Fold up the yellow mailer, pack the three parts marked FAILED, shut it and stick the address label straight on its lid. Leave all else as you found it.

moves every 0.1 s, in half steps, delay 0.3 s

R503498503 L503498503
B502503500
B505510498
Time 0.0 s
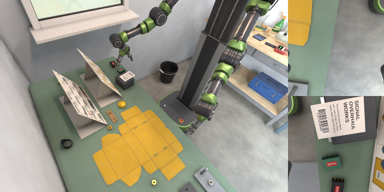C550 R475715515500600500423500436126t500425646i512574647m488574647e534630543 L598715378500600500577500564126t500575645i512426647m488426647e628632436

B511520496
B517531495
B523541494
L504504491 B527549493
B530555491
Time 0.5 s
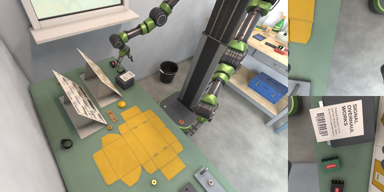C550 R476715512500600500423500436126t500425646i512574647m488574647e534629539 L598714374500600500577500564126t500575645i512426647m488426647e629631432

B533559490
B534561490
B534561490
B533559490
B532556491
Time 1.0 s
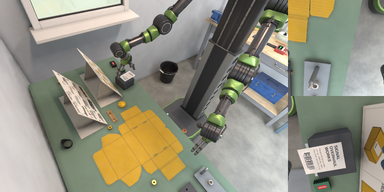C550 R481715482500600500421500439126t500425646i512574647m488574647e540629508 L598715340500600500579500561126t500575645i512426647m488426647e631631397

B529552492
B525546493
B520537494
B515527495
B509517497
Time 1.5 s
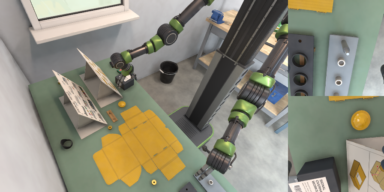C550 R485715455500600501419500441126t500425646i512574647m488574647e545630480 L598716310500600501581500559126t500575645i512426647m488426647e632632366

hold
hold
hold
hold
hold
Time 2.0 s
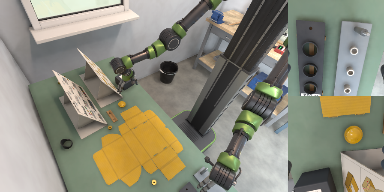C550 R486715448500600500418500442126t500425646i512574647m488574647e547630472 L597715302500600500581500558126t500575645i512426647m488426647e633632358

hold
hold
hold
hold
hold
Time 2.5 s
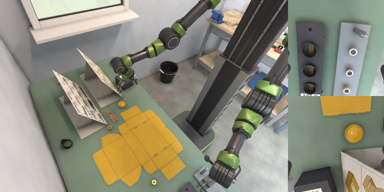C550 R486715448500600500418500442126t500425646i512574647m488574647e546629472 L597715302500600500581500558126t500575645i512426647m488426647e632631357

hold
hold
hold
hold
hold
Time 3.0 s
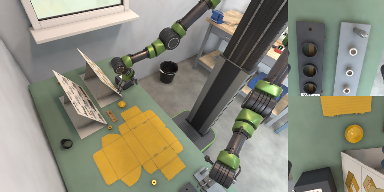C550 R486715449500600500418500442126t500425646i512574647m488574647e547630472 L597715302500600500581500558126t500575645i512426647m488426647e633632358

hold
hold
hold
hold
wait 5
R470506487492498517500 L481506474485504512500
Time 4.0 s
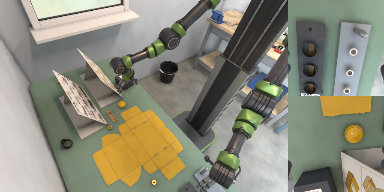C550 R486715449500600500418500442126t500425646i512574647m488574647e547630472 L597715302500600500581500558126t500575645i512426647m488426647e633631358

R440512470484498533500t500504500i500496500m500496500 L460510451473504524500t500496500i500504500m500504500
R434504445481516546500t500512500i500488500m500488500 L439502456477486529500t500488500i500512500m500512500
R448490423484536548500 L430484486491462529500t500488500i500512500m500512500
R473472406485556545500t500511499i500490499m500490499 L419466515507440527500t500489500i500511500m500511500
R488460393484568540500t500507501i500496501m500496501 L411454538515430525500t500489500i500511500m500511500
R507452386482572534500t500502500i500498500m500498500 L397446550519428524500t500489500i500511500m500511500
R520446381478576527500t500507501i500494501m500494501 L389440557519430524500t500489500i500511500m500511500
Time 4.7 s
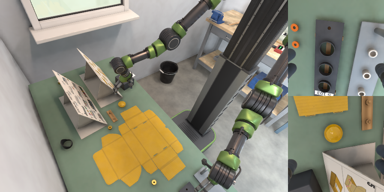C550 R477716442482598494417481447111t500435646i512563647m488563647e548631471 L590716296489599490578515561111t500565646i512437647m488437647e632631357

R534442379477576521500t500518501i500486501m500486501 L382438561519432526500t500494500i500503500m500503500
R544438378473578514500t500502500i500499500m500499500 L380436563519432524500t500493500i500506500m500506500
R555436382471576508500t500493499i500504499m500504499 L380436563519434524500t500498500i500503500m500503500
R563434386467576501500 L380436563521434523500t500497500i500504500m500504500
R571436394465574493500 L380436563521434525500t500492500i500506500m500506500
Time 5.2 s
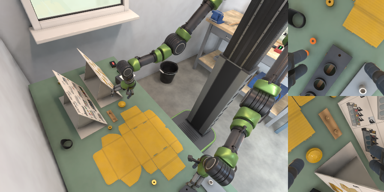C550 R477708421458591498410458491089t500448647i512554648m488554648e556635467 L570707304477597492540517590081t500550646i512451647m488451647e630631358

R578438405463574485500 L380436563519432526500t500481497i500514499m500514499
R584442420463572477500 L384440562519430526500t500496500i500504500m500504500
R586446436463568471500i500501500m500501500 L389442559519428526500t500506500i500497500m500497500
R587452454463564462500 L402448553521426525500
R583460471466558459500 L417456547521428525500t500506500
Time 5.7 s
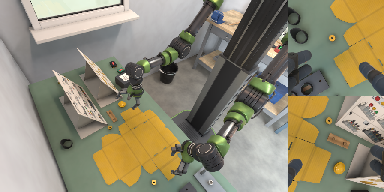C550 R488696399457590501419461543099t500441646i512557647m488557647e564638462 L547695315466594491496508600062t500539645i512459647m488459647e627633364

R562472485475542467500 L445470533516446521500
R540484494484526479500 L470482520i500499500m500499500
R518492499 L488490509
hold
hold
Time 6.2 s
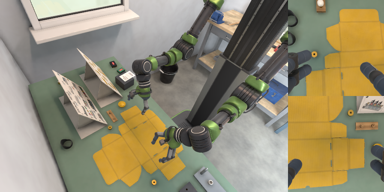C550 R503687389477597494439490579100t500441646i512558647m488558647e570642465 L528686324458590485452492587070t500544645i512457647m488457647e627638373

hold
hold
hold
L503496503
R502496506 L503496505
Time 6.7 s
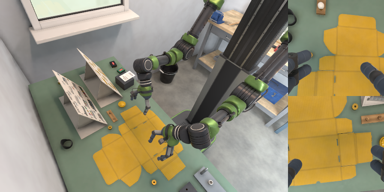C550 R506687389480598492443495582100t500441646i512558647m488558647e570643466 L526685325456588484447489584071t500545645i512457647m488457647e628639374

hold
hold
R503498503
L502498501
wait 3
R501506502e497504497 L502504501e495502497
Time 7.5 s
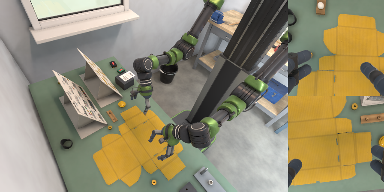C550 R506686389480598492443495582100t500441646i512558647m488558647e571643466 L527685325456588484447489584071t500545645i512457647m488457647e628639374

R501516502e497514497 L502514501e495514497
R501530502e497528497 L502528501e495528497
R502542501e497542497 L502542501e495542497
R502554501e497552497 L501556502e495550497
R502566501e498558499 L501568502e495556497
R502572501e498560499 L501572502e495558497
R501570502e498560499 L503568503e497558497
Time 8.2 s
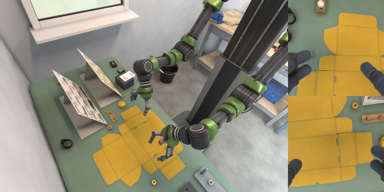C550 R506690389480598492443495582100t500441646i512558647m488558647e571647466 L527688325456588484447489584071t500545645i512457647m488457647e628642374

R501564504e498558499 L503562503e497558497
R501560504e497558497 L503560503e497556497
R503556503e497556497 L502556501e495556497
R502558501e497556497 L501558502e495554497
R502556501e497556497 L501554502e495554497
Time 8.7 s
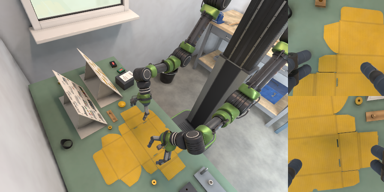C550 R506703389480598492443495582100t500441646i512558647m488558647e571658466 L527701325456588484447489584071t500545645i512457647m488457647e628654374

R502554501e497556497 L501554502e495554497
R501556502e497556497 L502554501e495556497
R501556502e497556497 L502558501e497556497
R501556502e497556497 L502556501e497556497
R502556501e497556497 L502556501e497556497
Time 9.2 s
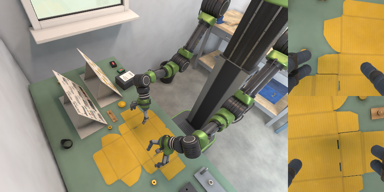C550 R506714389480598492443495582100t500441646i512558647m488558647e571669466 L527712326456588484447489584071t500545645i512457647m488457647e628665374

R502558501e497556497 L502558501e495556497
R502556501e497556497 L502556501e495556497
R502556501e497556497 L501556502e495556497
R501556502e497556497 L501556502e495556497
R501556502e497556497 L501556502e495556497
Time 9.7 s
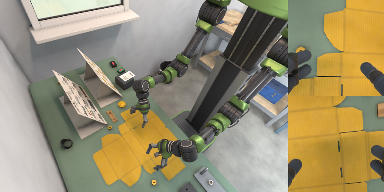C550 R506726389480598492443495582100t500441646i512558647m488558647e571682466 L527725325456588484447489584071t500545645i512457647m488457647e628678374

R501556502e497556497 L502554501e497556497
R501550502e497556497 L502548501e497556497
R502538501e497550497 L502538501e497550497
R502524501e497534497 L502526501e497534497
L501512502
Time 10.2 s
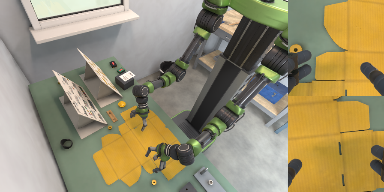C550 R506736389480598492443495582100t500441646i512558647m488558647e571691466 L527734325456588484447489584071t500545645i512457647m488457647e628687374

hold
hold
hold
R498532501 L501526502
R494560502 L499550504
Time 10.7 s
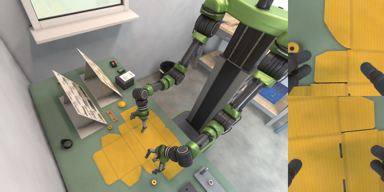C550 R506741389480598492443495582100t500441646i512558647m488558647e571698466 L527740325456588484447489584071t500545645i512457647m488457647e628694374

R494572502 L499550504
R496564501 L499534504
R501550502
R503542505
R504536507
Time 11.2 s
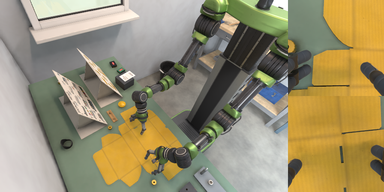C550 R505749389480598492443495582100t500441646i512558647m488558647e571698466 L526746326456588484447489584071t500545645i512457647m488457647e628694374

R504534507
R504534507
hold
hold
hold
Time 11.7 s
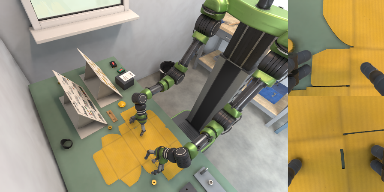C550 R505753389480597490443497582100t500441645i512558647m488558647e570698467 L527746326456588484447489584071t500545645i512457647m488457647e628694374

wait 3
L495502497
hold
Rm500499501
hold
hold
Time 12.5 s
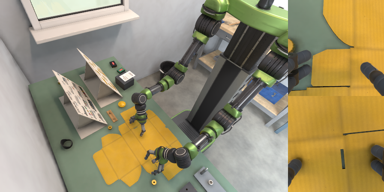C550 R505753389481598490443497582100t500441645i512558647m488558646e570698466 L526747326456588484447489584071t500545645i512457647m488457647e627693374

Rt500501501 L498512501
L498522501
L498530501
L498530501
L497524503
Rm500499502 L495516505
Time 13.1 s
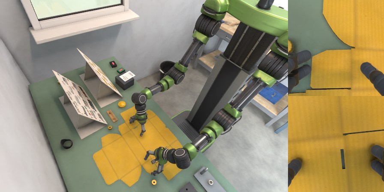C550 R505753389481598490443497582100t500441645i512558647m488558646e570698466 L526748326456588484447489584071t500545645i512457647m488457647e627693374

L492510510
L491506513
R504534507 L490506515
Rm500498501 L491506513
Rt500500501 L492502510
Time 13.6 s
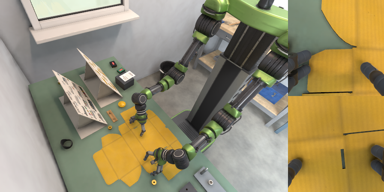C550 R505753389480598490443497582100t500441645i512558647m488559647e570698466 L525752326456588483447489584072t500545645i512457647m488455646e626692373

L496496507m500504500
L495488505m500505500
L496478507m500507500
L494466508m500508500
L491458513m500509500
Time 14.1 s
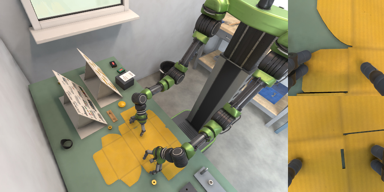C550 R505753389481598490443497582100t500441646i512558647m488558647e570698466 L524751328456588483447490584073t500545645i512457647m488452646e626692374

L488454518m500510500
L483454521m500511500
Rm500498501 L480456526m500512500
Rm500498500 L482460526m500513500
L495468505m500515500
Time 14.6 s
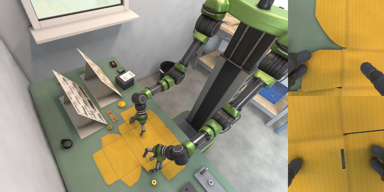C550 R505753389481598490443497582100t500441646i512558647m488558647e570698466 L523745329456588483447490584074t500545645i512457647m488451646e626693375

L515482479
R504534507507500502500m500497501 L530512459m500514499
L534540449m500507499
Rm500498501 L527566462m500495500
L513578480m500491501
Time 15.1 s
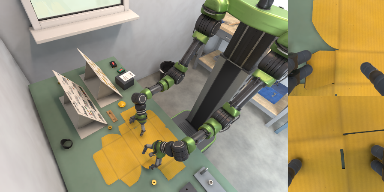C550 R505753390481598489443498582100t500440646i512558647m488558646e570698466 L523738330456588483447490584068t500545645i512457647m488462647e625693376

L495566505
L479544528
L470512543503502503500
Rt500502501m500499502 L467488546507504504500
R505534505 L468470550510508508500
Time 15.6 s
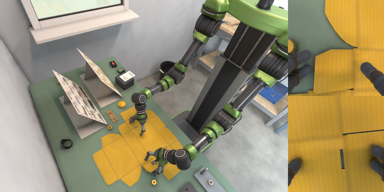C550 R505753390481598490443497582101t500440645i512558647m488558646e570698467 L526749325456588484447489584070t500545645i512457647m488457647e627693373

L465462555512508507500i500510500m500507500
L459462563512508507500i500515501m500512500
Rt500499500m500496501 L453470573514508507500i500520501m500515500
L452478567512506507500i500515500m500506500
L455488566512506507500i500510500m500500501
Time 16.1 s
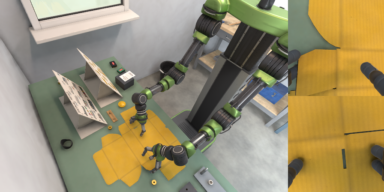C550 R505753389481598489443498582099t500442646i512558647m488560647e570698466 L521745334452587489450483585076t500545645i512449646m488452646e625693376

L460510558m500498500
L464526551i500503500m500499500
L473538538i500498500
Rt500501501 L481542528i500494500
L490532515i500493500
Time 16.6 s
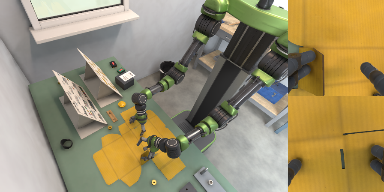C550 R505753389480598490443497582100t500441645i512558647m488558647e570698466 L512744346449586496454476585068t500545645i512463646m488454646e621692378

L495516505t500503500i500492500m500500501
L507480488
L521452470
L536424447
Rt500501502 L546410434m500499500
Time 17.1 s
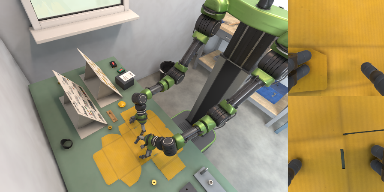C550 R505753389480598490443497582100t500441645i512558647m488558647e570698466 L510748349449586496454476585075t500547645i512455646m488454647e620691379

L550412431
L544424439m500500499
Rm500497500 L530448457
Rm500498500
Rt500504500i500497500m500496500
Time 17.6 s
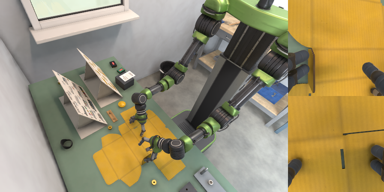C550 R505753389481598490443497582100t500441646i512558647m488558647e570698466 L517734340449586497454476585076t500547645i512454646m488454647e624692376

Rt500508501i500494501m500494502 L501498496
Rt500509501i500493501m500493502
Rt500507501i500497500m500494501
Rt500504501i500501500m500495501 L505504497i500501500m500501500
Rt500503501i500503500m500496501 L541516485498498494500t500495500i500504500m500504500
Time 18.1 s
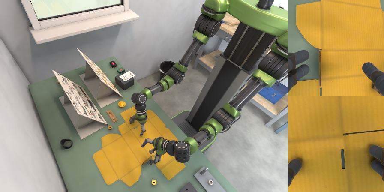C550 R505753389481598489443498582098t500441645i512554647m488559646e570698466 L520729336449586497454476585076t500547645i512454646m488454646e625692374

Rt500502501i500504499 L583532471497498488500t500498500i500502500m500502500
Rt500502501m500497501 L618544460496496485500t500493500i500506500m500505500
Rt500501501 L635552454496496485500t500501500i500500501m500500501
Rm500498501 L640556452496496485500t500501500i500499500m500499500
Ri500501500 L641562454496496485500i500498500
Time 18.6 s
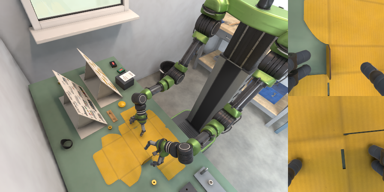C550 R505754389481598490443498582099t500441645i512555647m488559646e570698466 L527732333451587496453478585071t500545645i512456646m488456646e627694374

L635574462498494484500
L622584469497494482500
L586576481
Rt500501501 L548558493
L514536505
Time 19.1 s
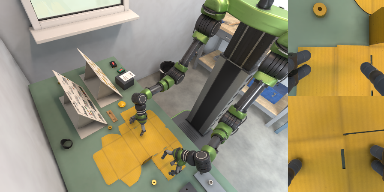C550 R505754389481598490443498582100t500441645i512557647m488559646e570698466 L553743325460591492448485584071t500545645i512456647m488456646e641701377

L497520511
L488508516
L486506518
L486506518m500502501
L488504516m500503501
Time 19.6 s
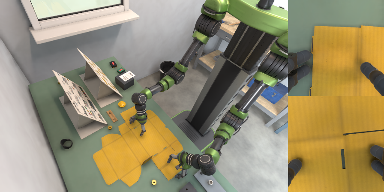C550 R505754389481598490443498582100t500441645i512557647m488559646e570698466 L561752324464593491447488584072t500545645i512456647m488454646e646703379

L491502513m500504501
L492498510
Rm500499501 L496492507m500506500
L495486505m500507500
L495480505m500508500
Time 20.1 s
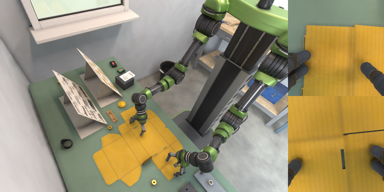C550 R505754389481598490443498582100t500441645i512557647m488559646e570698466 L559752326465593490446489584073t500545645i512456647m488452647e646704381

L495478505500500500500m500509500
L492480508495498495500m500510500
L490482509490494492500m500511500
L489484511487492489500m500512499
L487484512484492488500m500513499
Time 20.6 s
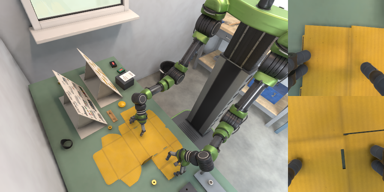C550 R505754389481598490443498582100t500441645i512557647m488559646e570698466 L559748327465593490446489584074t500545645i512456647m488451647e646704381

L485486514480490487500m500514499
L483488515477490483500m500515499
L482490517474488482500m500516499
L482490517474488482500
L480492518472486481500m500517499
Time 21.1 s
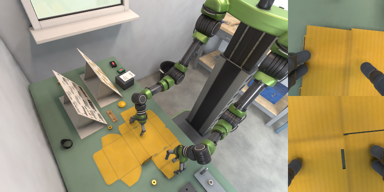C550 R505754389481598490443498582099t500441645i512557647m488559646e570698466 L558746327473594479442501582074t500545645i512456647m488451647e645704383

L480494518472486481500m500518499
L480496518470486479500m500519498
L480496518470486479500m500519498
L480496520470486479500m500519498
L479498520472486481500m500518498
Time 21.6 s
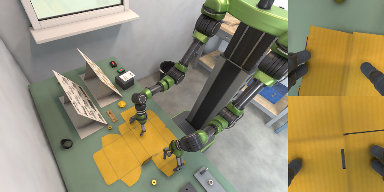C550 R505753389481598490443498582099t500441645i512557647m488559646e570698466 L555744329487591461438523575073t500545645i512456647m488452647e642705387

L479500520472486481500
L482500517477488483500t500503500i500498500m500515499
L495502505498496499500m500514499
L512500491523508517500i500498500
L532500471551520536500m500513499
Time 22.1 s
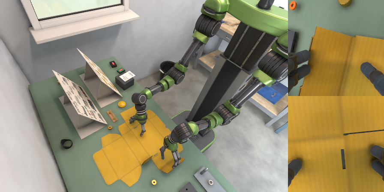C550 R505753389481598489443498582100t500441645i512557647m488559646e570698466 L553743331503582443437545563072t500545645i512456647m488456646e638704391

L548506454569528548500
L554526446569530550500m500511499
L550544445562526546500
L534546464550522538500m500505500
L518536483537516529500m500499501
